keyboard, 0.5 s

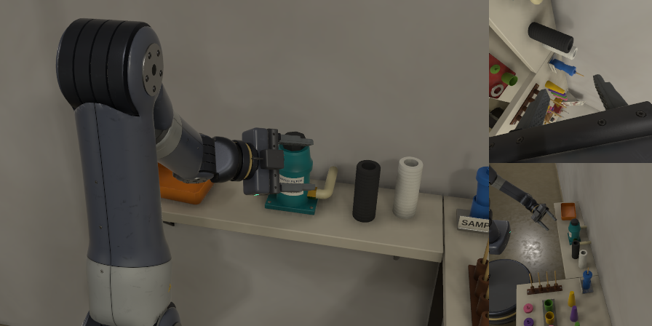R 94 585 896, 85 34 40, 0 -76 65, 70. Camera 789, -2 54 84, 100 3 0

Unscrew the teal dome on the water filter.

> a2 r14 w30 i23 e16 j25
